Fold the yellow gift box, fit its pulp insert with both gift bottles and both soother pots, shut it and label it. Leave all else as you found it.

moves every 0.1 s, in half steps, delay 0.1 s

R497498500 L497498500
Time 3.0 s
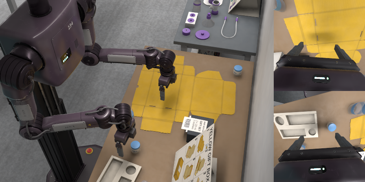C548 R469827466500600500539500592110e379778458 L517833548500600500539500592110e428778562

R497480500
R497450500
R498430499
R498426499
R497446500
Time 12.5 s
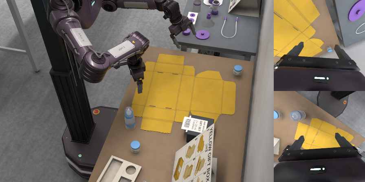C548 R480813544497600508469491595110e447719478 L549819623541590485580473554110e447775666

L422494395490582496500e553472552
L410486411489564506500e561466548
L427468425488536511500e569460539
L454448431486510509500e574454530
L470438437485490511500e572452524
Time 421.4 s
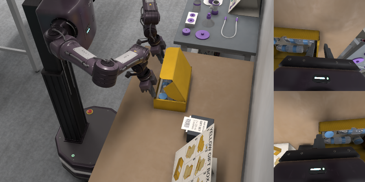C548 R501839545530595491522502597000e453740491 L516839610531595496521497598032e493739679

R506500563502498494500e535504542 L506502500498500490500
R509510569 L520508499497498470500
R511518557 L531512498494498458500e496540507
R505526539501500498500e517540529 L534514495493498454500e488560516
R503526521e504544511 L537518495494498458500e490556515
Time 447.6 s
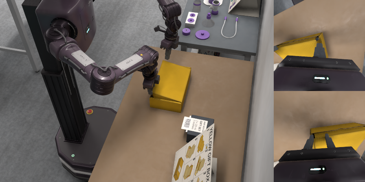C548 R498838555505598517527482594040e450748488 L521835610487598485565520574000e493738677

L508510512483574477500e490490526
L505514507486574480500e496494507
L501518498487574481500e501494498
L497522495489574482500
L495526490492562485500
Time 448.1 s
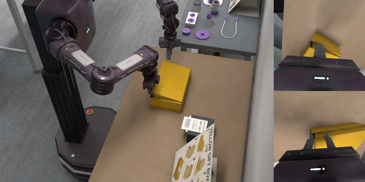C548 R498838555505598517528482594040e450748488 L523839611493597476599510510000e491735683

L496526489495536490500
L497520492498516496500
hold
hold
hold
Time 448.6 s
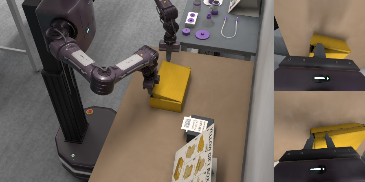C548 R498838555505598517528482594040e450748488 L522844609493597475599504485000e492737680

hold
hold
L497498500
hold
L497498500
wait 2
L498500499
L497500497
R497506503 L497500495
L497498495
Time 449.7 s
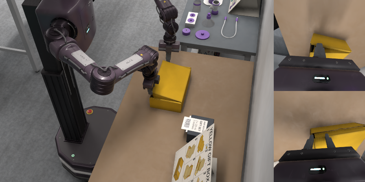C548 R498838555505598517528482594040e450748488 L522844609493597475599504486000e492737680

R499508504 L497498492
hold
L496498489
L496498486
hold
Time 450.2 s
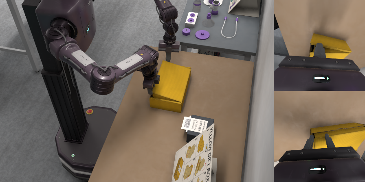C548 R498838555505598517528482594040e450748489 L522844609493597476599504486000e492737680

hold
R499508507 L495498485
R501508508 L495498482
R501508511500500500500
L494498479
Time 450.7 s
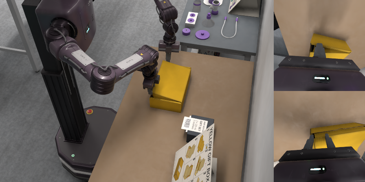C548 R498838555505599517528483594040e450748489 L522844609493597477599504486000e492737679

R502508513 L494498476
L493498475
R501508514
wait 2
L492498472
R502506515 L491498471
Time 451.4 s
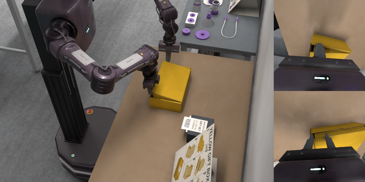C548 R498838555505599516528483594040e451748489 L522844609493597478599504486000e493737678

hold
R503506518 L491498468
L489498467
R503506521
L489498464
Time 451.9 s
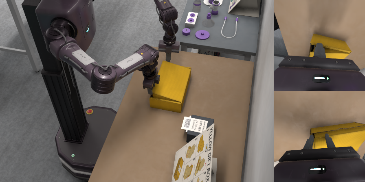C548 R498838555504599516529484594041e451748489 L522844609494598479599504487000e493737678

R504506522 L488498463
hold
hold
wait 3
R504504522
hold
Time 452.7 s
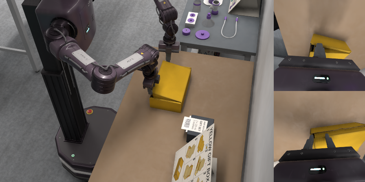C548 R498838555504599515529484594041e451748490 L522844609494598480599503487000e493737677

hold
L489496464
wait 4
L488496463
R505504525 L486496461
hold
R505504528 L486496458
R506502529
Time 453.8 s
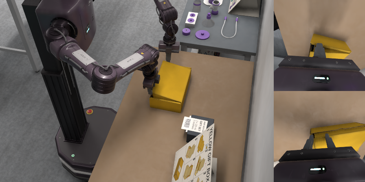C548 R498838555504599515529485594041e451748490 L522844609494598480599503487000e493737677

L484496457
R506502532 L486496456
L484496454
R508502533
hold
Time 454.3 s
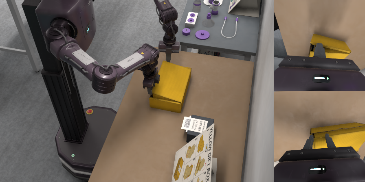C548 R498838555504599514530485594042e452748490 L522844608494598481599503488000e493737677

hold
hold
hold
hold
hold
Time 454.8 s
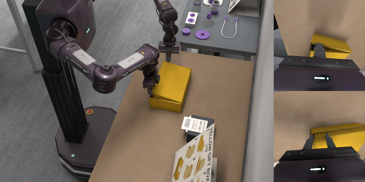C548 R498838555503599514530486594042e452748490 L522844607494598480599503487000e493737677

R508500528 L486492467
R507500525 L488492471
R506500521 L487492475
R504500517 L489492479
R504500514 L492492485
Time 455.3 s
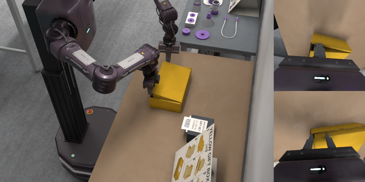C548 R498838555503599514529485594043e452748490 L522844607494597478599503487000e493737677

R502502510 L494494489
R501502508 L495494493
R499502504 L497494497e500496500
L499492504
L502486513496496502500
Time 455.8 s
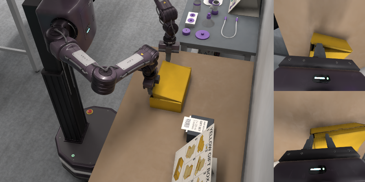C548 R498838555504599516528483594041e451748489 L522844608493597476599504486000e493737679

R499500504 L504472520502470507500
R497498503 L503462524509442514500
R499496502 L500464518514430517500
R497494500 L495472506515430519500e506496484
L491480495517430520500e511498475
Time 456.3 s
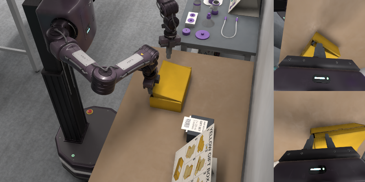C548 R499838555504598517528483594040e451748489 L523836612493598480595513529000e491735683

L489484488517430520500e513504467
L486490485517430523500
L486490483517432523500
L485490484517432520500
L486492483515438519500
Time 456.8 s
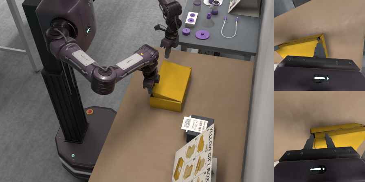C548 R498837555505598517528483594040e451748489 L520833609483598488553519583000e494737676

L483504480511456515500
L484514478506476508500
L491512486503490503500
L495504496
L497500500
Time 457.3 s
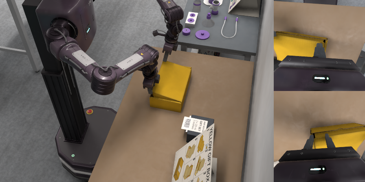C548 R498837555505598517528482594040e451748489 L517834604477597490524516596000e495741670

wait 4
R497498500
hold
R497498500
hold
hold
L497504503499502489500
L497508503500502482500e497494513
R497500500 L494508500501502487500
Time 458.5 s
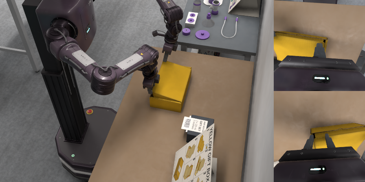C548 R498837555505598517528482594040e450748489 L517835604480598490526515595000e495741671

R497504500 L495508496
R496512502 L494514498
R496520502 L494520498
R494526500 L493524499
R493532502 L493530499
